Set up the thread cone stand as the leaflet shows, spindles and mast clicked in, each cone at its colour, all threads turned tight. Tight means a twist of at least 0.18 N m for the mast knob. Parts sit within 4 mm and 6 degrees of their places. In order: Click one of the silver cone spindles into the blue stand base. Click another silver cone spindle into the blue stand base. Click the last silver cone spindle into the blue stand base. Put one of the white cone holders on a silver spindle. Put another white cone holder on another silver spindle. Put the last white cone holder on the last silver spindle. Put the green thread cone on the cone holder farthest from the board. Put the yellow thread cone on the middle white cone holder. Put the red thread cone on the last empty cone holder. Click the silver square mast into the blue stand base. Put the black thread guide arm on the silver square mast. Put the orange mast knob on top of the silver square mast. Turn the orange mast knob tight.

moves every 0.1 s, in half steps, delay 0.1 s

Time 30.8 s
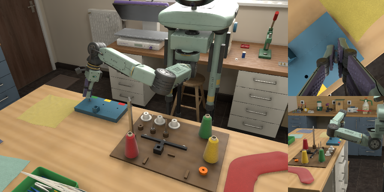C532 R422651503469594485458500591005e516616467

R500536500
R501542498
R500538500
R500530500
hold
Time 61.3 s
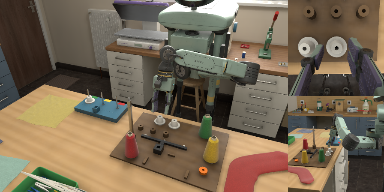C532 R514647461487595472411500545044e609614477

hold
R499520502
R499540504
R500548503
R500540500
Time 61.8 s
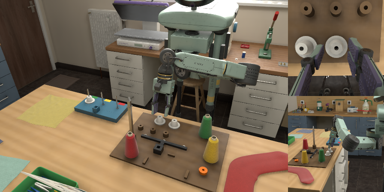C532 R514652462487595472411501545044e609616476

R500524500
hold
hold
R500500500500500500460
R500500500500500500460
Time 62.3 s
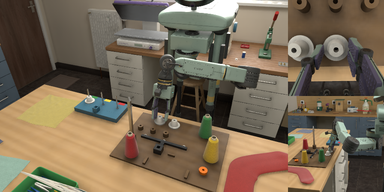C532 R514658462487595472411501545044e610618476

R500500500500500500460
R500500500500500500460
hold
hold
hold
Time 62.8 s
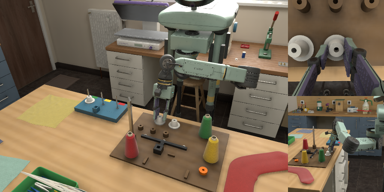C532 R514658462487595472411501545028e610618476

hold
R500476500
R497450500
R485426506
R470420515500502500500
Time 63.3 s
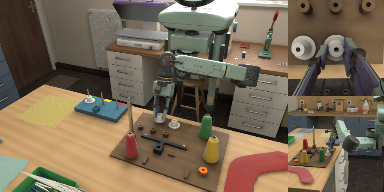C532 R514652462487595472411500545028e610616476

R449428523500512500500
R431448533501522498500
R418466540501528498500e420472466
R409478545503530500500e413478465
R406484546502528501500e408478471
